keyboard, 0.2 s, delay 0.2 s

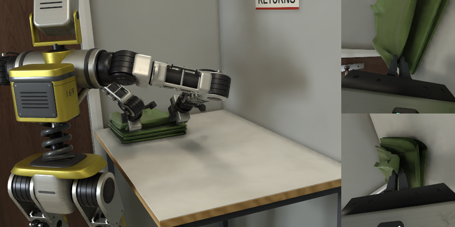R -28 491 1827, -38 56 74, 19 82 -54, 5. L -197 492 1764, -18 56 81, 19 83 -53, 7. Base. Camera 1389, -2 25 97, 100 7 0

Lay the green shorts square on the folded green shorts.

R> d1 f2 s3 x5 L> d1 f2 s2 x3
